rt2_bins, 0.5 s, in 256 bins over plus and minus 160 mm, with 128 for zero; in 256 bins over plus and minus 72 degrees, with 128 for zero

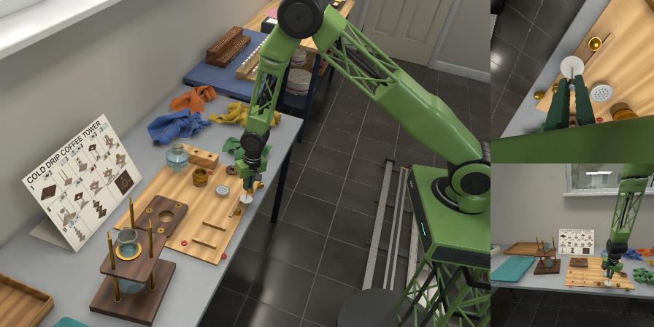R 725 -131 90, 0 0 -100, 79 62 0, 10. Base. Camera 693 1087 1189, 3 -78 -63, -99 -13 10

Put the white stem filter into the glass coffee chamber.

0 156 209 174 128 128 126 254 128 128 128
